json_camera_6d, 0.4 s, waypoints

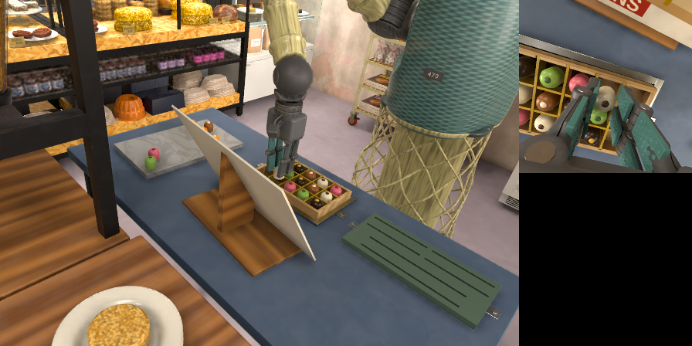R 52 -20 993, -9 84 54, -71 -44 56, 25. Camera 586, 10 -84 -54
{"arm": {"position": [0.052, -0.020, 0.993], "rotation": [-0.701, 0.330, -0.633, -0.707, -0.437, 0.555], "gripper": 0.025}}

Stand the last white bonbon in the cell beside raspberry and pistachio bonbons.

{"arm": {"position": [0.051, -0.017, 0.997], "rotation": [-0.701, 0.330, -0.633, -0.707, -0.437, 0.555], "gripper": 0.022}}
